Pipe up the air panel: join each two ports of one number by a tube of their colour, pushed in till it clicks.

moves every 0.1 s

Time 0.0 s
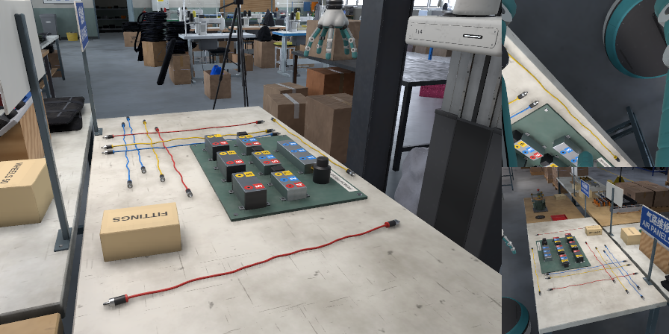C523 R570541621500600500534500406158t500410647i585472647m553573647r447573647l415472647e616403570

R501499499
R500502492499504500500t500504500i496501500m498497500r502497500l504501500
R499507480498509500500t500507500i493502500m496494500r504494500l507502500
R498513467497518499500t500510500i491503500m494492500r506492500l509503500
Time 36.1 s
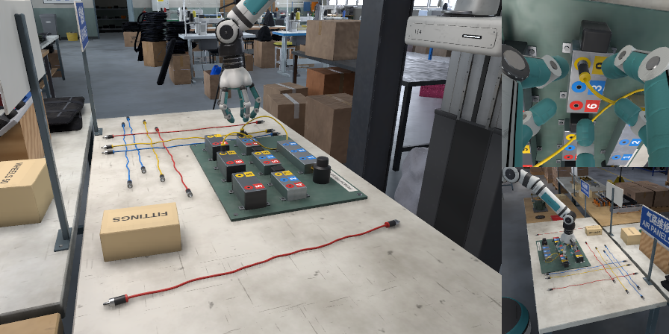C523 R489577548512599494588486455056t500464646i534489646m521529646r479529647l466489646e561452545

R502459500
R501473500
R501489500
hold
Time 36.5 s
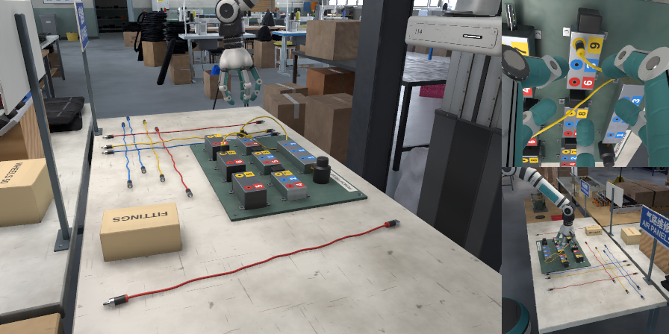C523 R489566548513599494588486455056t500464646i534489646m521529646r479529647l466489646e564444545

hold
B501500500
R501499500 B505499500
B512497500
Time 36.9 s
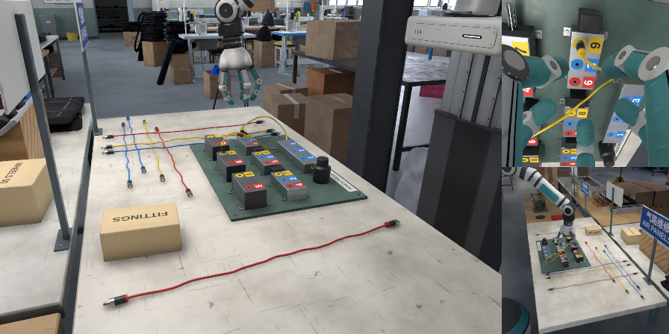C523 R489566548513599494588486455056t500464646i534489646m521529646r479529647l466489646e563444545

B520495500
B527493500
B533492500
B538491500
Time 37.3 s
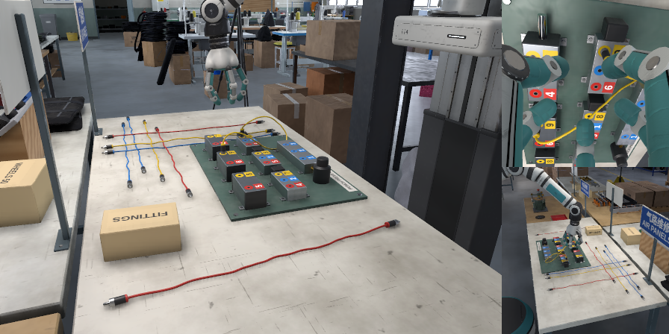C523 R477566547513599494588486455056t500464646i534489646m521529646r479529647l466489646e551444544

B542490500
B544489500
B546489501
B546489501
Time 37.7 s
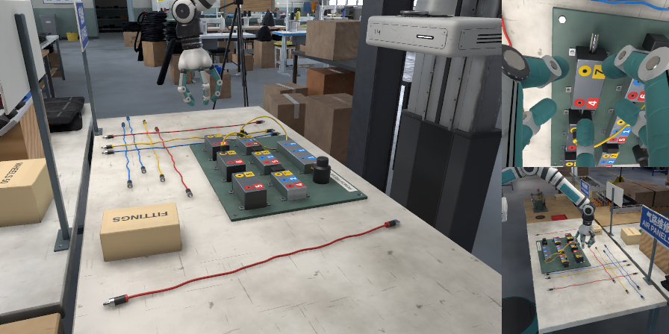C523 R457566544513599494588486455056t500464646i534489646m521529646r479529647l466489646e531444541

B545489500
B543490500
B539491500
B534491500
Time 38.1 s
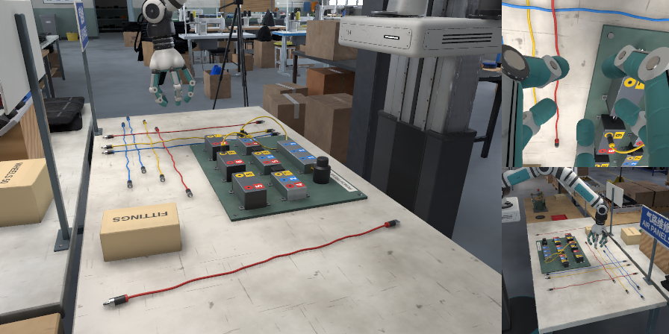C523 R437566542513599494588486455056t500464646i534489646m521529646r479529647l466489646e512444539

B528493500
B522495500
B515496500
B508498500
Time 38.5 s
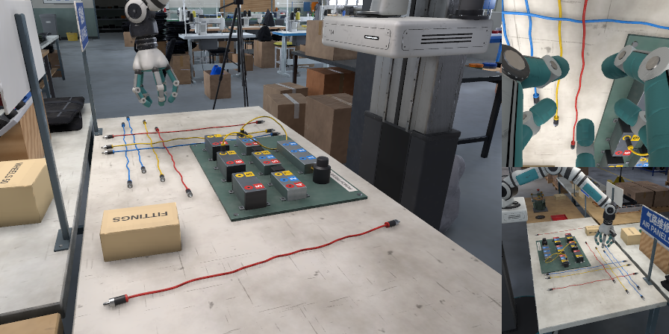C523 R426566541513599494588486455056t500464646i534489646m521529646r479529647l466489646e502444538

hold
hold
hold
hold
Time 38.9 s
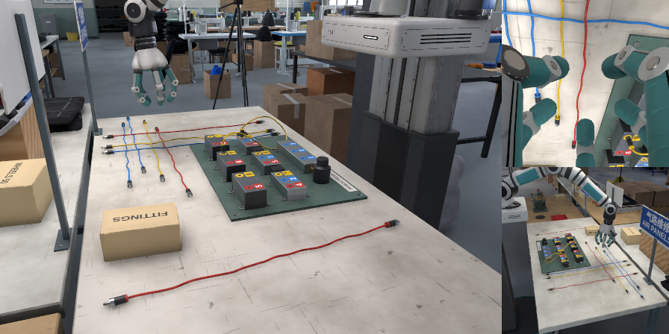C523 R426566541513599494588486455056t500464646i534489646m521529646r479529647l466489646e501444538

hold
hold
hold
hold
R501501500
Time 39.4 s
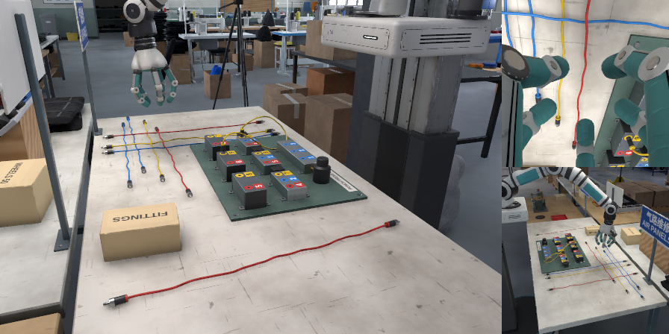C523 R426566541513599494588486455056t500464646i534489646m521529646r479529647l466489646e501444538

R501506500e499509500
R501513500e500516500
R501519500e500522500
R501523500e499525500
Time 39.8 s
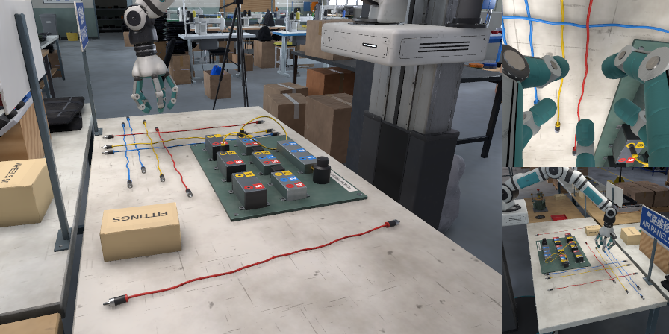C523 R426572541513599494588486455056t500464646i534489646m521529646r479529647l466489646e501450538

R501526500e498526500
R501523500e498524500
R501520500e499521500
R502517500e500519500
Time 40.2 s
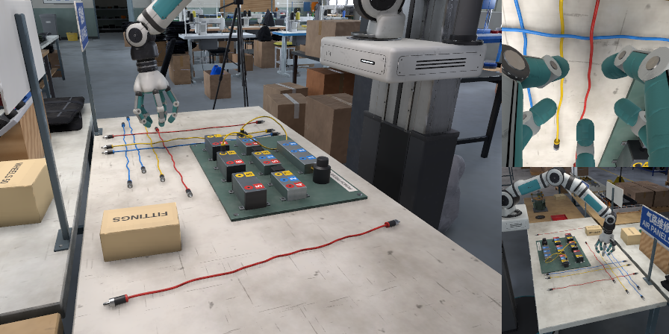C523 R426583541513599494588486455056t500464646i534489646m521529646r479529647l466489646e500460538

R502518500e500520500
R501519500e499522500
R501519500e499522500
R501518500e500521500
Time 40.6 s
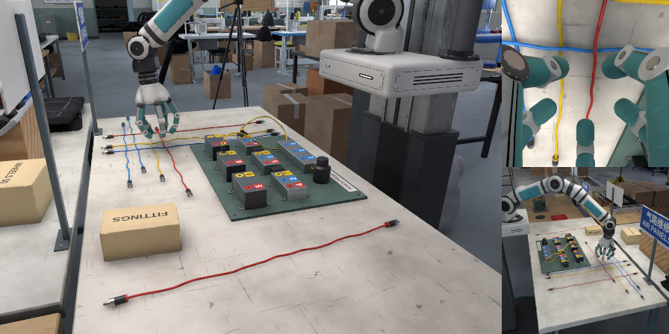C523 R426592541513599494588486455056t500464646i534489646m521529646r479529647l466489646e500469538

R501518500e500521500
R501515500e500519500
R501509500e501514500
hold
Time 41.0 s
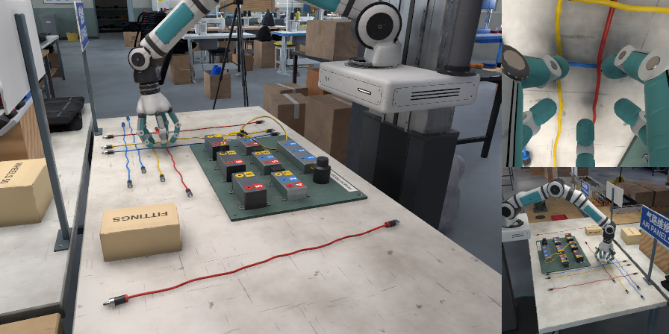C523 R426598541513599494588486455056t500464646i534489646m521529646r479529647l466489646e501476538

hold
hold
hold
hold
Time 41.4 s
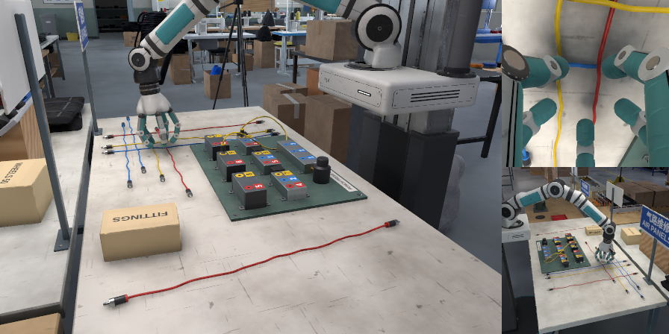C523 R426598541513599494588486455056t500464646i534489646m521529646r479529647l466489646e501477538

R498498503501508501500
R494496506501516501500
R491495509501524502500
R490496510502531502500
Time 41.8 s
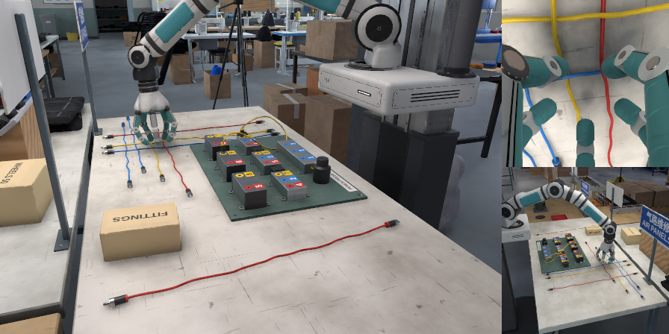C523 R423597543509599492572489431056t500464646i534489646m521529646r479529647l466489646e501477539

R490496510501534502500
R491496509500535502500
R491496508500535502500
R492497508500535502500
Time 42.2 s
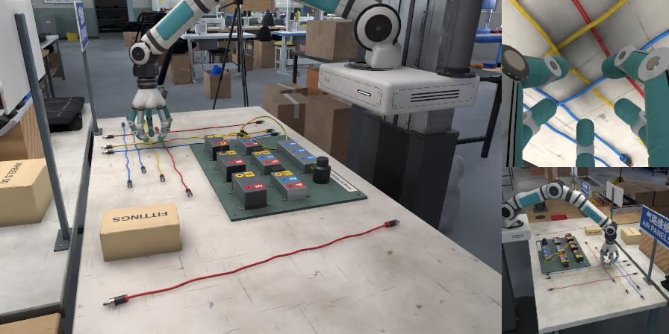C523 R418596547501600490526490404056t500464646i534489646m521529646r479529647l466489646e501477542

R492497508499535502500
R493497507498535502500
R493497507497535501500
R493497507496535501500
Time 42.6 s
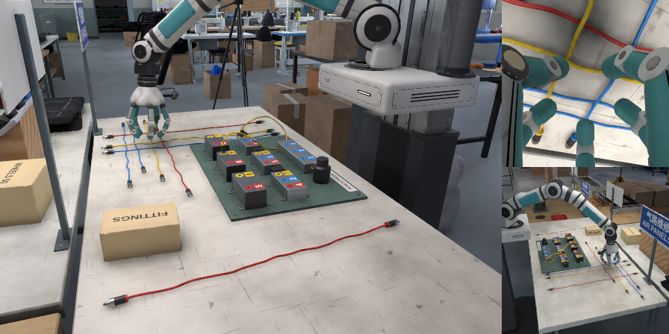C523 R414595550494599488473487405056t500464646i534489646m521529646r479529647l466489646e502476544

R493497507496535501500
R494497507495535501500
R494497506494534501500
R494497506494534500500
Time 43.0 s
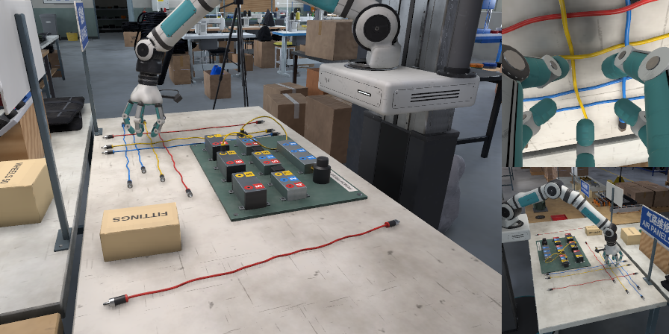C523 R410594553486598486428480433056t500464646i534489646m521529646r479529647l466489646e502476546

R494498506493534500500
R495498506492534500500
R495497507492534500500
R494497506491534500500
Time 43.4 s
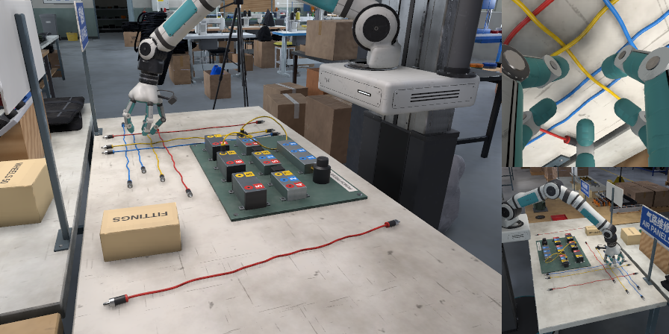C523 R407593556478596484405475481056t500464646i534489646m521529646r479529647l466489646e503475548

R494498506490534499500
R494498506490533499500
R494497506489533499500
R494497506488533499500
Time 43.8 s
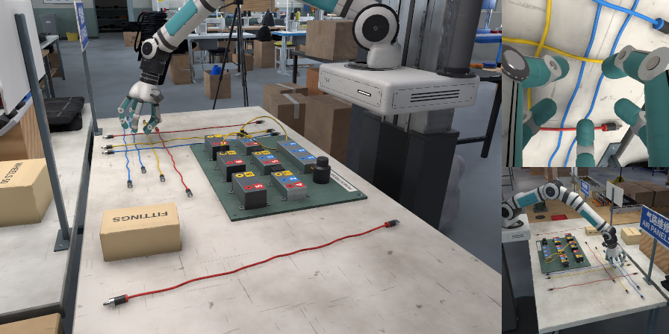C523 R403593559471594481409479535056t500464646i534489646m521529646r479529647l466489646e503476550

R494497506488533499500
R494497506488533499500
R494497506487532498500
R494497506486532498500
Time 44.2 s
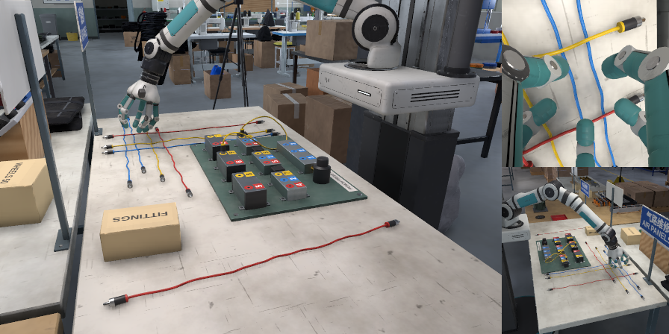C523 R400592561464591479437493578056t500464646i534489646m521529646r479529647l466489646e504476552

R494498506485532499500
R494498507485531499500
R494497507484531498500
R493497506484531497500
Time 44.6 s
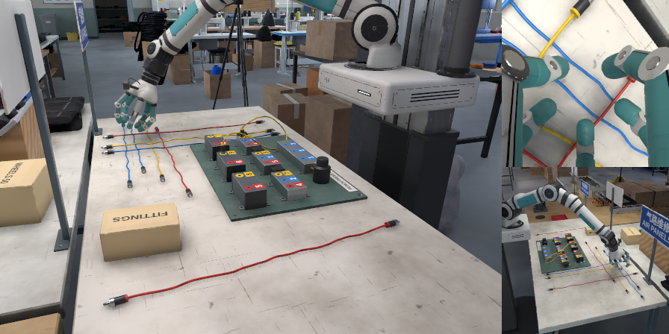C523 R396591564457587478482516597056t500464646i534489646m521529646r479529647l466489646e504477554

R493497507483530497500
R493497507482530498500
R492497508482530498500
R492497507482529497500
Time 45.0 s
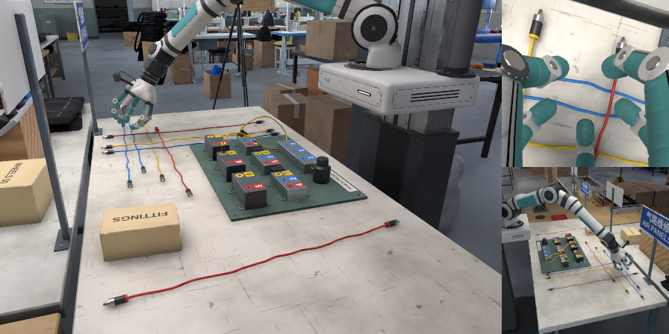C523 R392590568450583476527541587056t500464646i534489646m521529646r479529647l466489646e503480556

R492496508481529497500
R491496509480528497500
R490497509480527497500
R490497509481526497500
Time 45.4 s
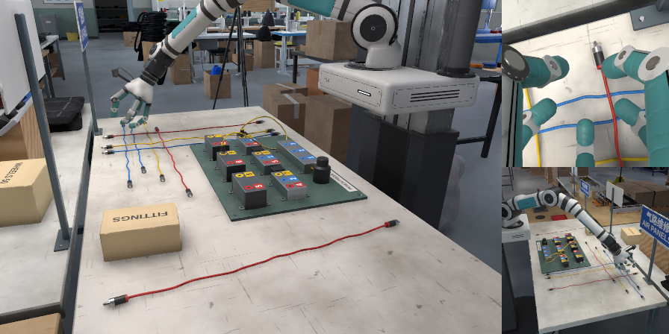C523 R387589572444579474561560552056t500464646i534489646m521529646r479529647l466489646e503483559

R491497508485520498500
R493496506489514499500
R497497503494507499500
hold
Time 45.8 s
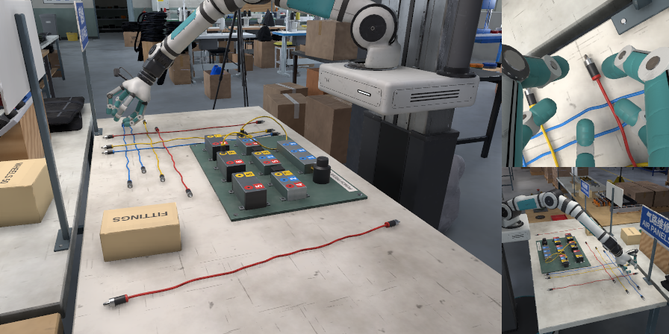C523 R384588574441576473570564531056t500464646i534489646m521529646r479529647l466489646e502486560

hold
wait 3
R502498499
R502498498
hold
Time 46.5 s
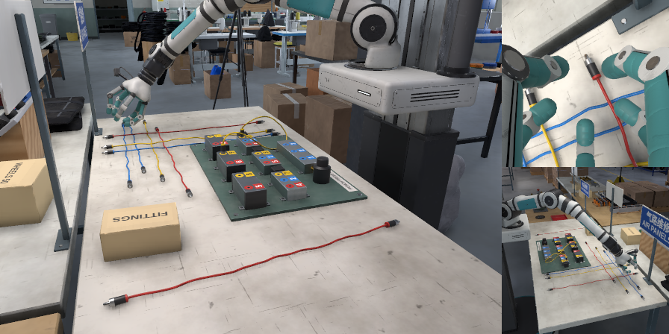C523 R384588574441576473570565531056t500464646i534489646m521529646r479529647l466489646e502486560

hold
hold
R494510498500501500500t500503500i497501500m498497500r502497500l503501500
R487521496t500506500i494502500m496495500r504494500l506502500
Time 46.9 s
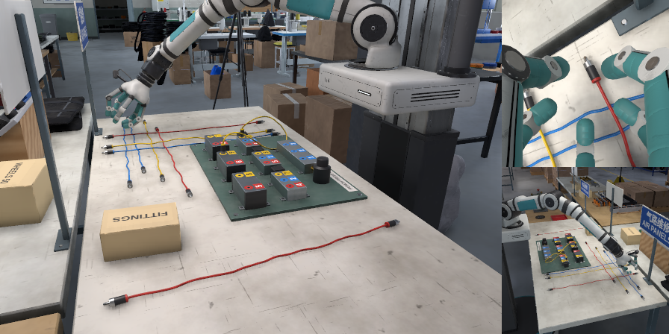C523 R382592573441577474570564531053t500466646i533489646m520528646r480528647l467489646e502488560

R488523495500501500500t500509500i491503500m494492500r506492500l509503500
R492518497t500504500i496502500m497496500r503496500l505501500
R497514498t500504500i495502500m497496500r503496500l505501500
R500511499t500504498i494502497m496495497r504494497l506502497
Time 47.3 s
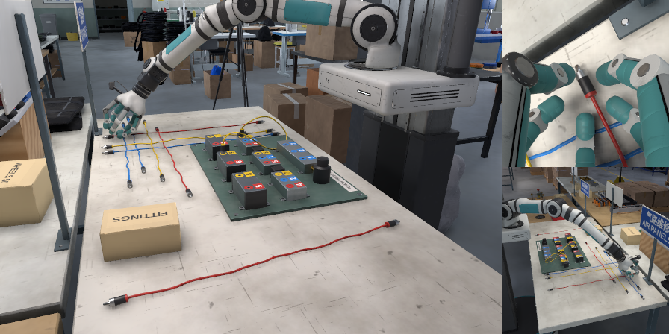C523 R379600572441577474570564530038t500473646i526492647m516522647r484522647l474491647e499499560

R502506500t500517492i477507488m486480488r515480487l523508488
R503503500t500501500i499500500m499499500r502499500l501501500
R502502499t500500502i501500503m500501503r500501503l499500503
R503500500t500499505i503499506m502503506r498503506l497499506
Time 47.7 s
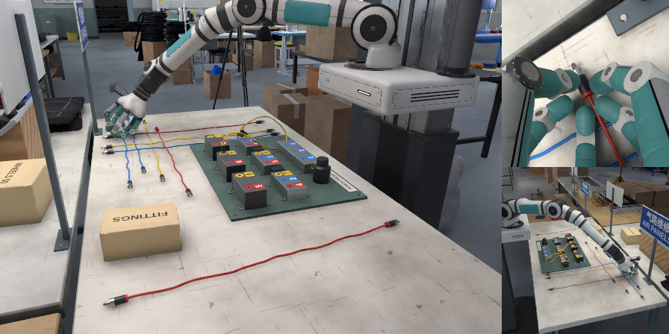C523 R379601572441577474570564531021t500478645i520494645m510514644r490514644l481494645e499500560

R504501501t500507502i495502503m499498504r502497503l505501503
R504502501t500510501i491503501m496495502l509503501
R503502501t500505500i495501500m497498501r503498501l505502500
R503502500t500505500i495501499m496498500r504498500l505502499
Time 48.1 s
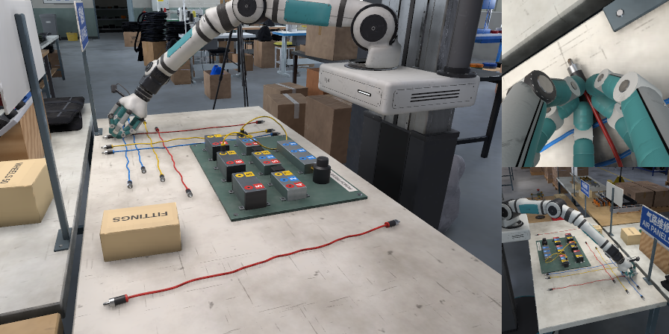C523 R380602573441577474570564530011t500487647i513495647m509509647r490509647l487496647e499500560

Rt500516491i478507485m485483486r515483486l522507485
Rt500527480i463513468m476471469r524471469l537512468
Rt500500501i500501500m499501500r501501500l500501500
R501499500t500499500i501500500m499501500r500501500l499500500
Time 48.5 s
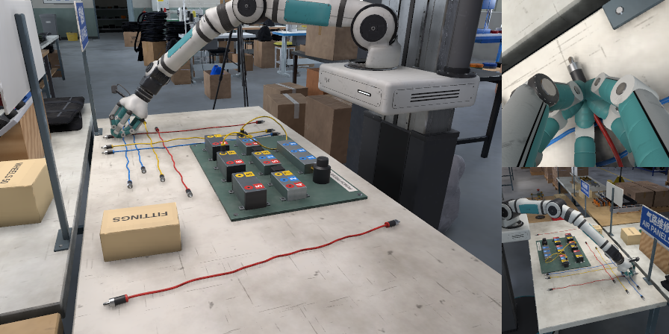C523 R380602573441577474570564530004t500490646i510496646m506508646r494508646l490496646e499500560

R501497500t500503498i495502497m496496497r504496497l505502497
R502495500t500501500i499501500m500500501r501500501l501501500
R502492500t500500501
R501489499m499500500
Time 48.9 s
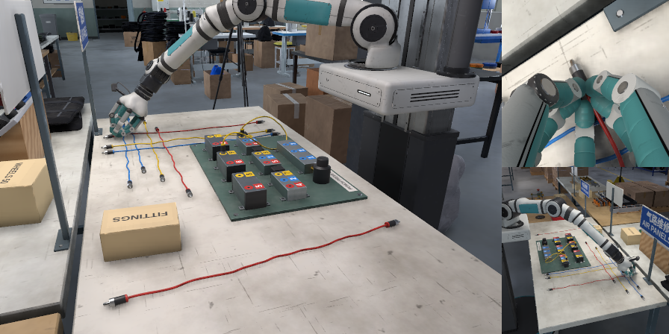C523 R381600573441577474570564530009t500488647i512496647m508510648r492510648l488496647e499498560

R501485499
R501482499t500501499m497499498r503498499
R501480500m496498498
R501479500r503498498
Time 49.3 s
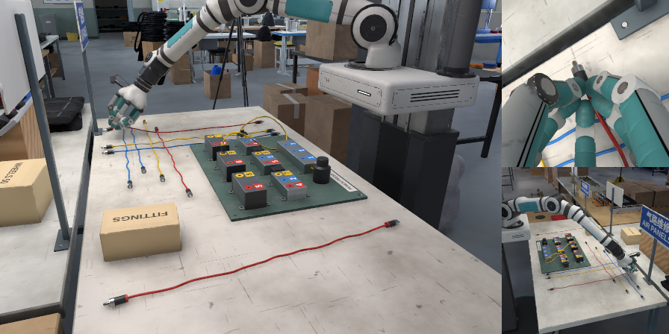C523 R380593573441576474570564530009t500488647i512496647m509510648r493510648l488496647e500493560

R502486499
R502495499m495498498r503497498
Rm495497497
Rm495497497r504497497
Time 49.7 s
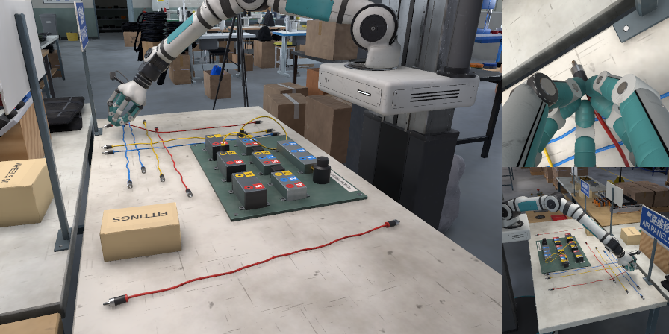C523 R381591573441577474570564530008t500488647i512496647m508510648r492510648l488496647e501491560

Rm494497497
Rr504497497
Rm494497497
R501496499r505497497
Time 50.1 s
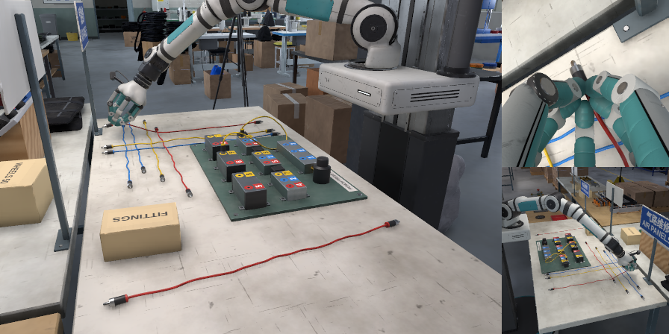C523 R381591573441577474570564530008t500488647i512496647m507509647r492509647l489496647e501491560

R501484499502499500500
R501469499504498499500m494497496r506496497
R502452498508496497500m493497496
R507443496510493495500
